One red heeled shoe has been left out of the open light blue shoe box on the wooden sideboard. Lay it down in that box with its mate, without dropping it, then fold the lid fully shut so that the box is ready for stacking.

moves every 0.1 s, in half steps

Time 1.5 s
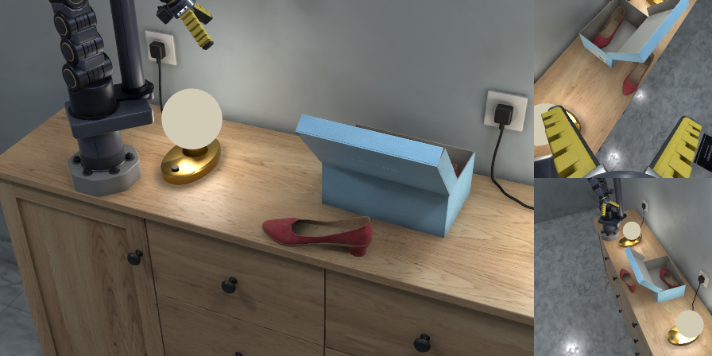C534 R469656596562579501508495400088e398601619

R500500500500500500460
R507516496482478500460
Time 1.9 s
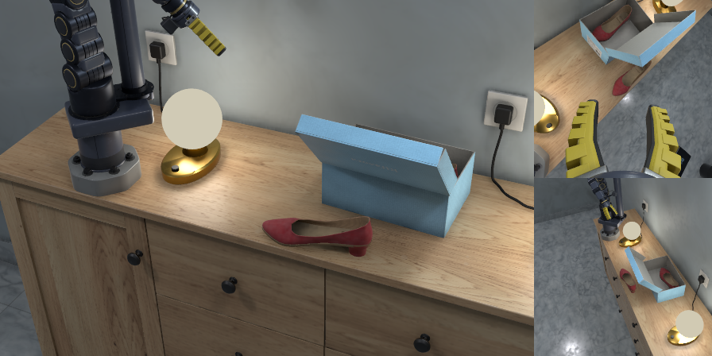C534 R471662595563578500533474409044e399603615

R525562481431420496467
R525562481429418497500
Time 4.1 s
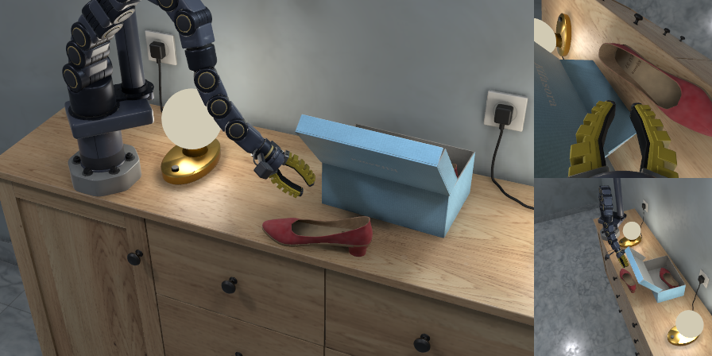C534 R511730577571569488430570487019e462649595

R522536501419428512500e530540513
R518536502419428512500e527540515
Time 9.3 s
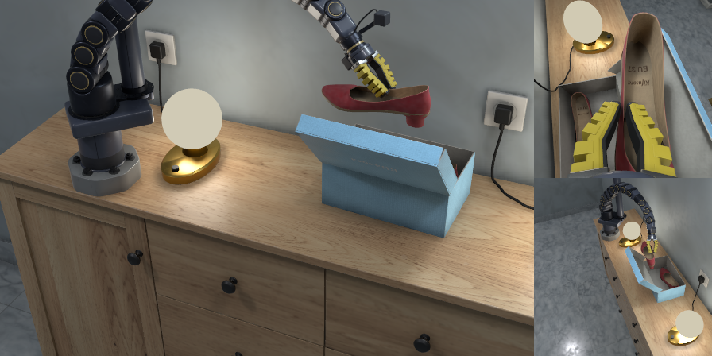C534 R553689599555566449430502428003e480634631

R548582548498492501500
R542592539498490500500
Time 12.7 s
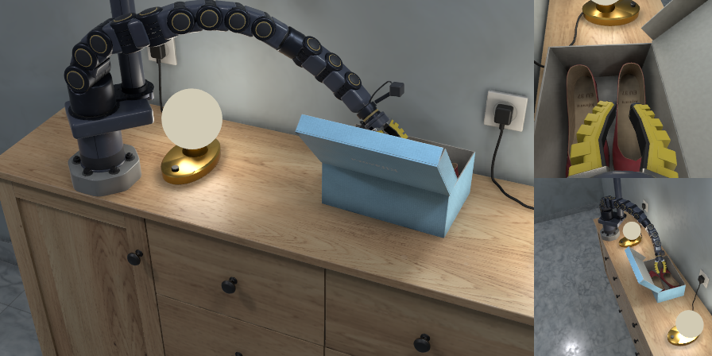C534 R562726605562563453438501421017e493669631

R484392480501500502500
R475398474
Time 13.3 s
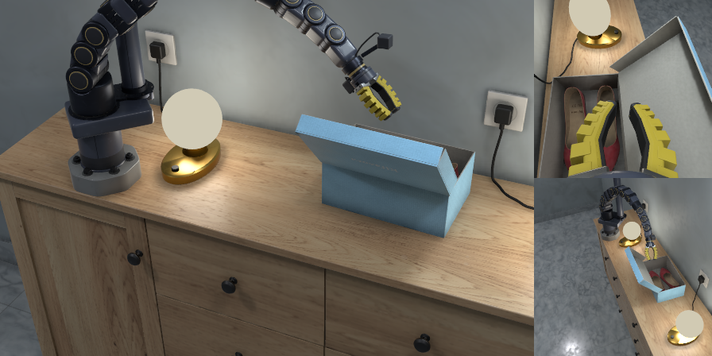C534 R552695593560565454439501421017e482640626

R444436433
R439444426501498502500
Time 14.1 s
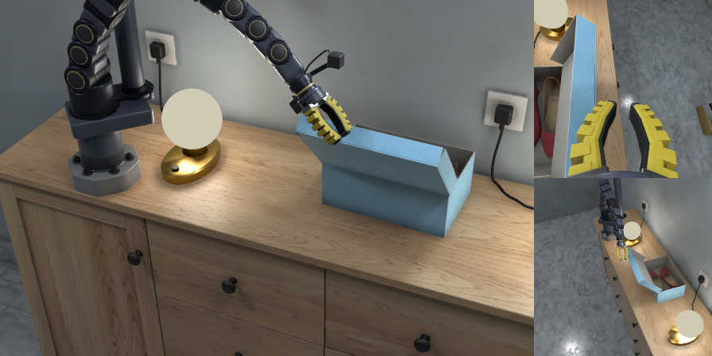C534 R525692560558569457441500419017e461628600

R467574459501498502500
R482570479501498502500
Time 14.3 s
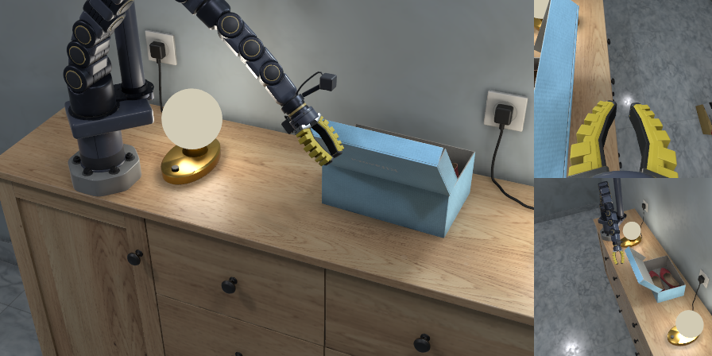C534 R522700557558570458442500419017e461632596

R492546492501500502500
hold
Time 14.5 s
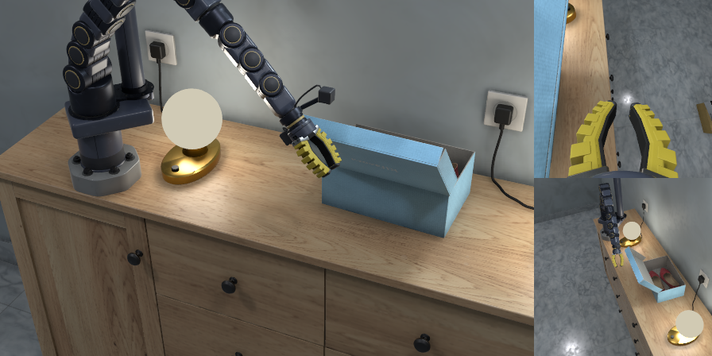C534 R521704556557571458441500419017e463635596

R500500498
hold
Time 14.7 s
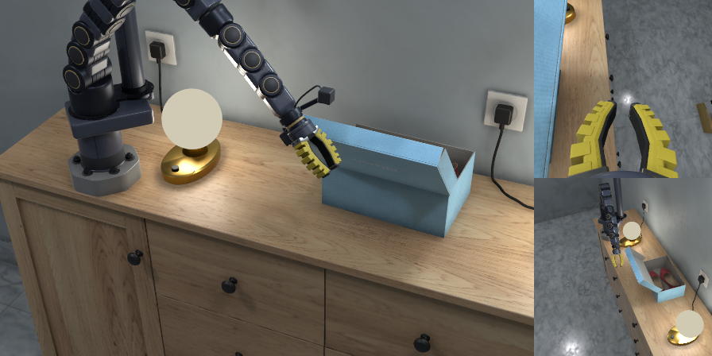C534 R521704556557570458441500419017e463635596

R503500505
R513496524500498500500
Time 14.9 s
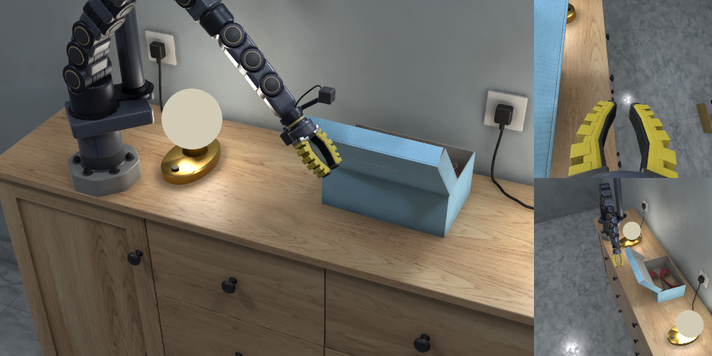C534 R522704557557571458441500419017e463635596

R525490543
R533474559500492500500
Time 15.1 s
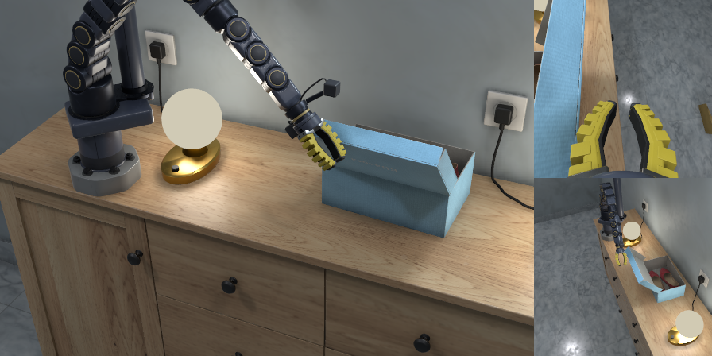C534 R525702562558570459442500418017e465635599

R537460568500488500500
R541460578502484500500
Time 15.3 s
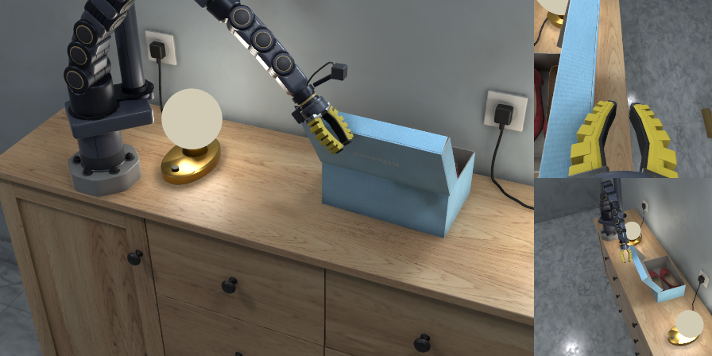C534 R529697570560570462447500415017e465632603

R546468585500482502500
R549482590500482502500
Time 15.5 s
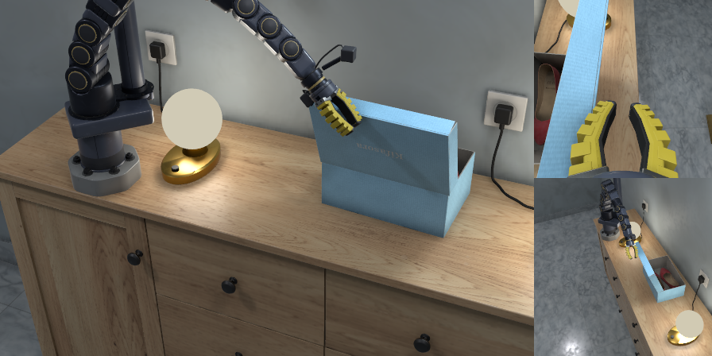C534 R534693579563570467453500412017e465630605

R550492592500480502500
R548506594500480502500
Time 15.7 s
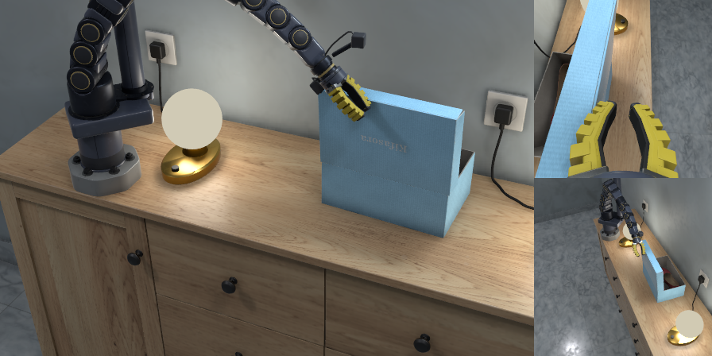C534 R540692588565570472459501409017e467630610

R548516594498482501500
R548528592498482501500
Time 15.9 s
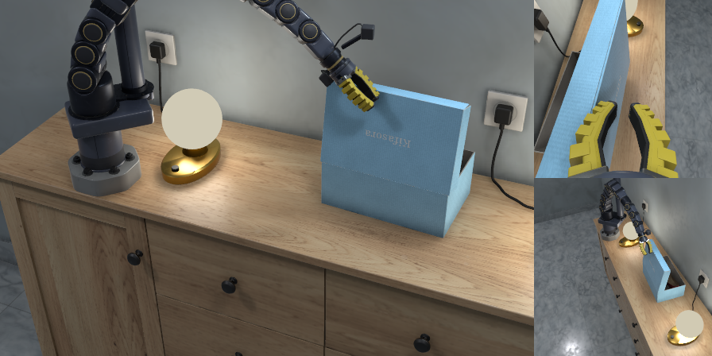C534 R545693598567570475464501407016e470631615

R545538589498480501500
R544544582498480501500
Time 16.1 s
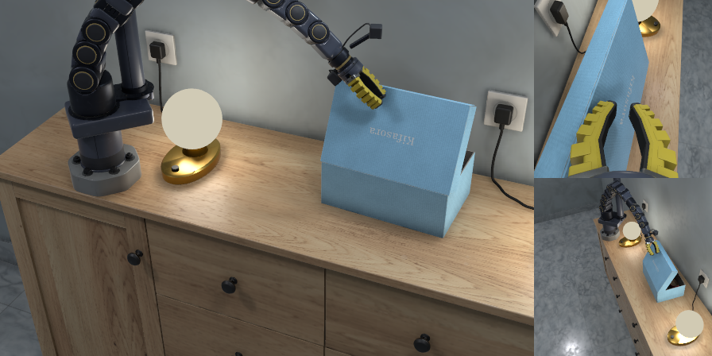C534 R550698607568571480471500404017e475634620

R544552576500482500500
R538566566500486500500
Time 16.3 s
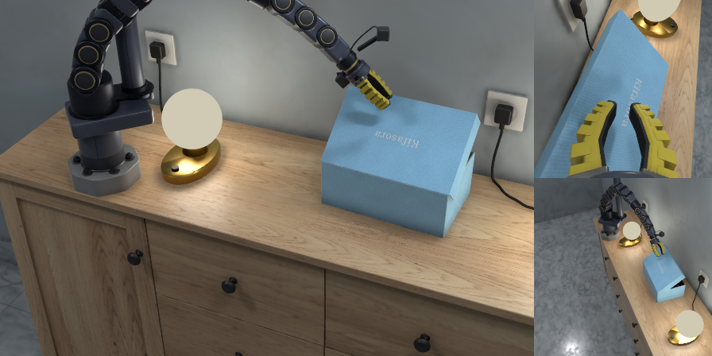C534 R554704615569571484477500403017e479639625

R532580557500488500500
R526582545500490498500
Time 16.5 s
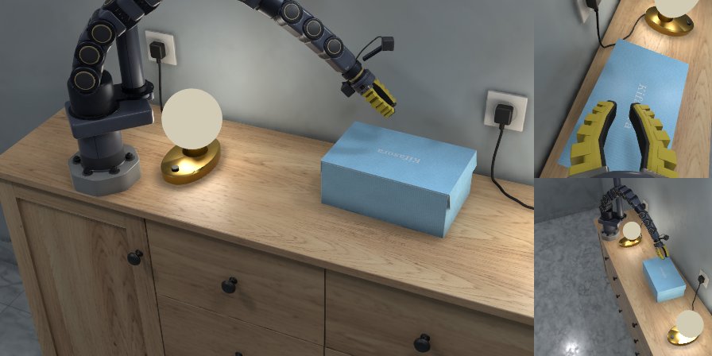C534 R557712621569571487481500402017e484645629

R519584533500492498500
R511574521500494500500
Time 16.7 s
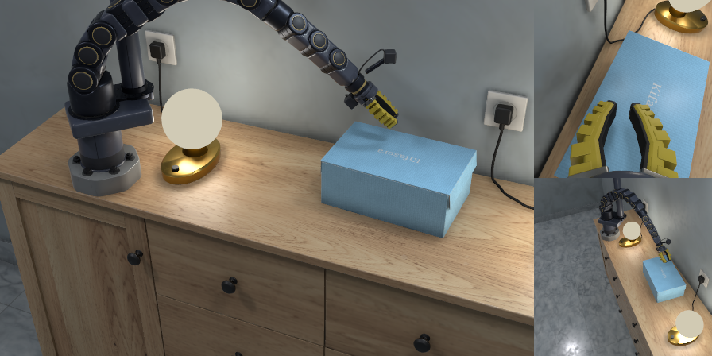C534 R559721624570571488484500401017e488651632

R505566514
R503548507
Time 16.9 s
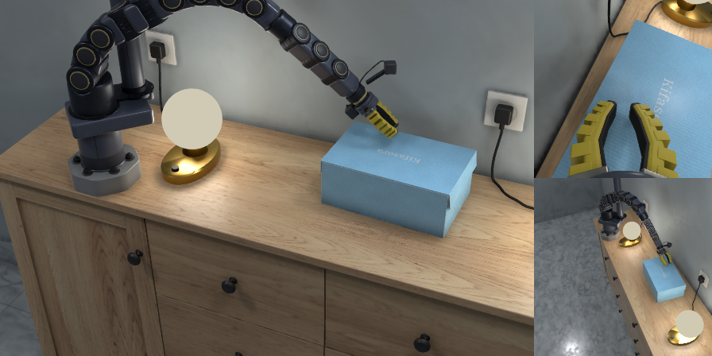C534 R559728625570571488484499401017e489657634

R499538504502498500500
R500518502
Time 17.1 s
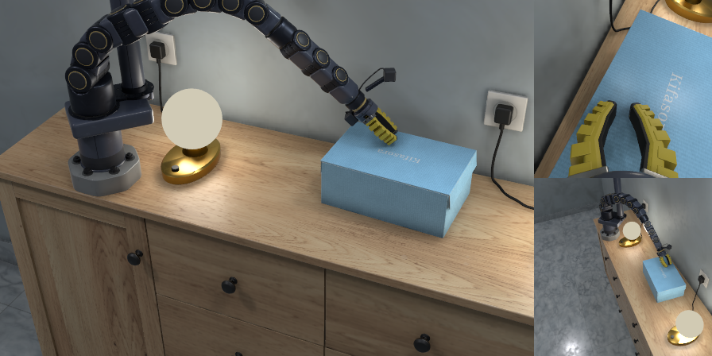C534 R559731625570571489485500401017e490661634

hold
hold
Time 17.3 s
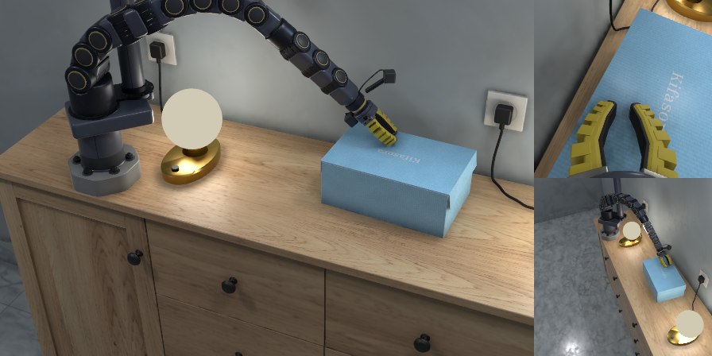C534 R559731625570571489485500401017e490662633

hold
R496468499
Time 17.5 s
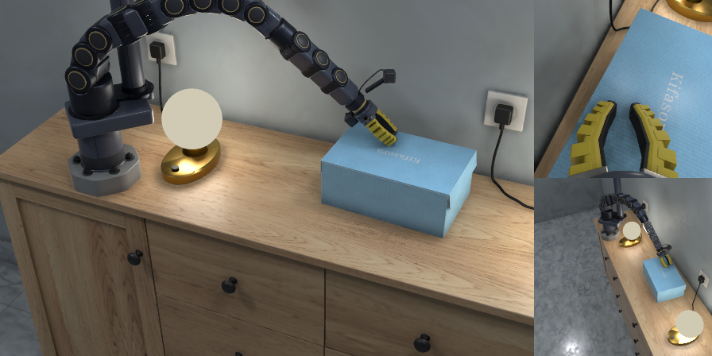C534 R559731625570571489485500401017e490662633

R488438499498500500540
R473420502498500500540
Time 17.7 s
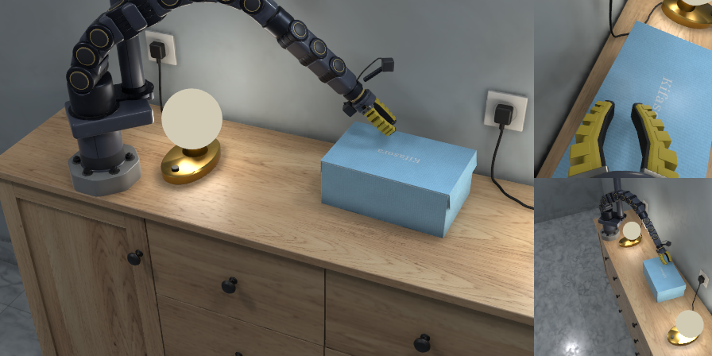C534 R557723625570571489485500401032e488655634

R458418502500500500540
R448418504500500500540
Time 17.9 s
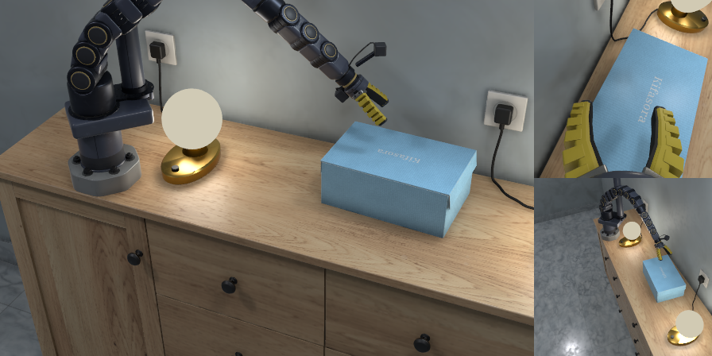C534 R552713625570570489485500401068e484647634

R443426505500500500528
R449438506
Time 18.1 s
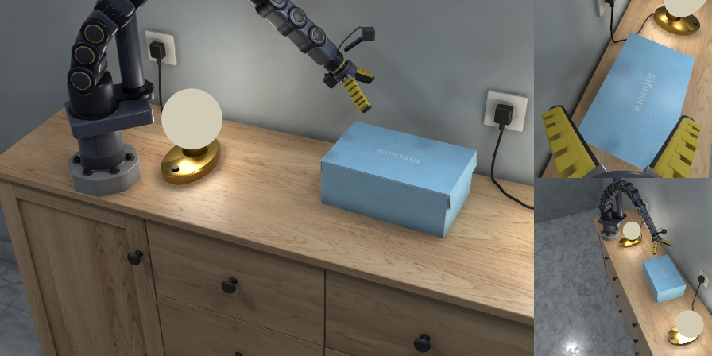C534 R546706626570570489485500401088e478638635

R458454504
R477472503
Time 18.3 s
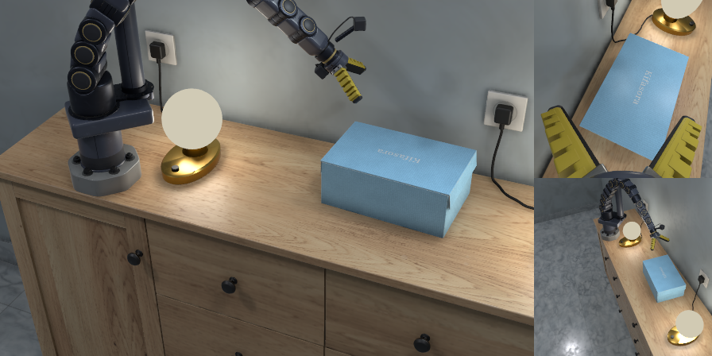C534 R542701626570570489485500401088e473633636

R490494500
hold
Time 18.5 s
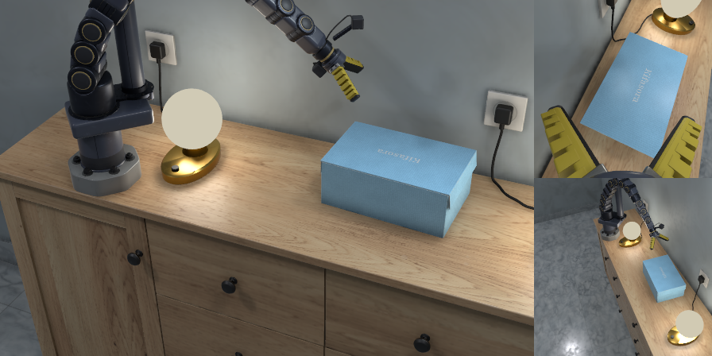C534 R542701626570570489485500401088e472632636

R500500500
hold
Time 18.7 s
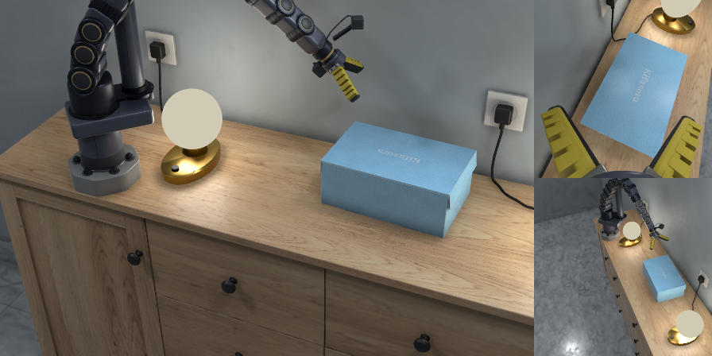C534 R542701626570570489485500401088e472632636

hold
hold
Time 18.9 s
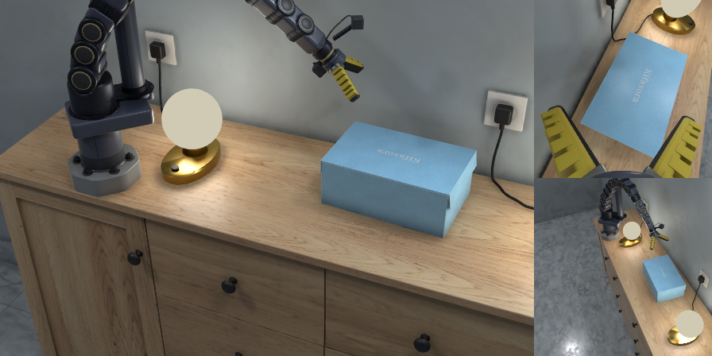C534 R542701626570570489485500401088e472632636

hold
hold
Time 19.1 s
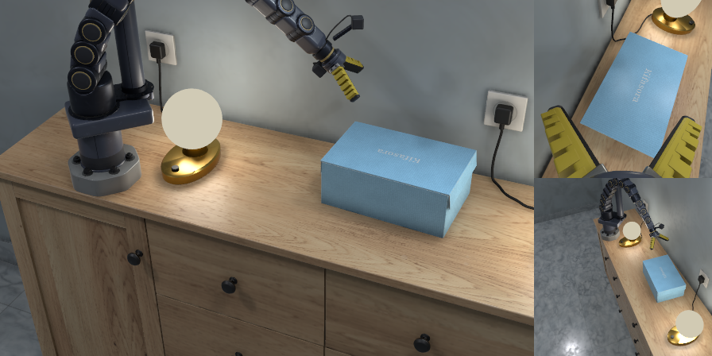C534 R542701626570570489485500401088e472632636

done
